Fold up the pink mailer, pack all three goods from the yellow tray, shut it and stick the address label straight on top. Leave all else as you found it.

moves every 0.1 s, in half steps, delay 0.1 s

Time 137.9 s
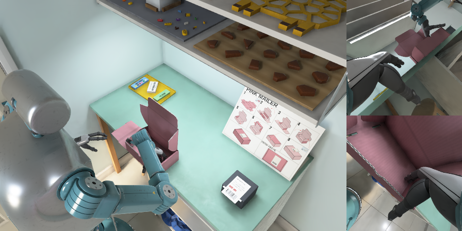C547 R472781428486591460568538563096t515488623i521606624m504607625e487731363 L393794474576562521440579484096t515512623i521394624m504394626e316745410

R506526497499500499500
R500522497
hold
Ri502503499 L504500501
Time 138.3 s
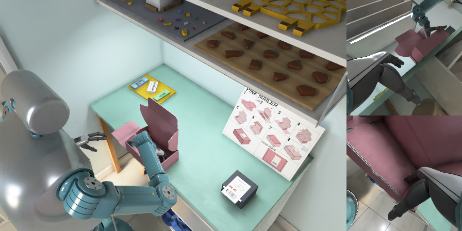C547 R473783429489592462568535564096t515488623i520603625m504607625e487731362 L393794474576562521440579484096t515512623i521394624m504394626e316745410

Ri502504499
Ri503505498 L503504503500498500500
Ri503506498 L507526504500492497500
R501518493 L514548506501486493500
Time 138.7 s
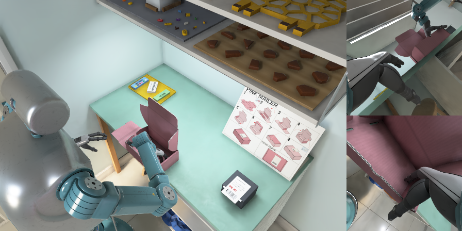C547 R473783429489592463568534565096t515488623i520602625m505607625e487731362 L393794474576561522441579483096t515512623i521394624m504394626e317745410

Ri503507497m499500501 L521562510503482492500
Ri504508497 L527564516501480493500
Ri504509497 L537542526501486496500
Rm499500501 L539518534
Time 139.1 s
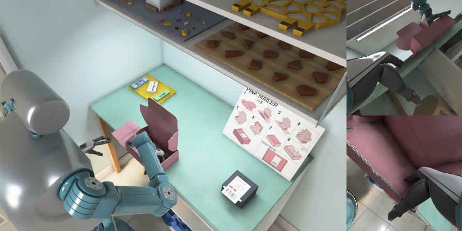C547 R473783429490592463568534565096t515488623i520602625m505606625e487731362 L398807477576556532449583477096t515512623i521394624m504394626e330751411

Ri504510496 L538504536
Ri504510496 L534496531499502501500
Ri504510496m499499501 L522472526497510503500e480498525
Ri504509496 L510446518499522507500
